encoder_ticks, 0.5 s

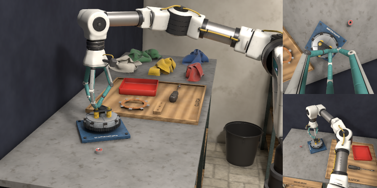R joints 111 9 -100 52 -75 92 -171, 677 27 109, 0 0 -100, 84 54 0, 0, tips 0 -5 198, 5 4 198, -5 4 198. Torso joints 258. Base. Camera 274 1241 609, 18 -92 -34, -98 -20 2
3307,2153,905,2638,1200,3093,104,0,0,-5,198,5,4,198,-5,4,198,258,0,0,2048

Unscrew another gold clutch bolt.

3318,2152,890,2640,1217,3090,580,15,0,-14,199,12,7,199,-12,7,200,258,0,0,2048
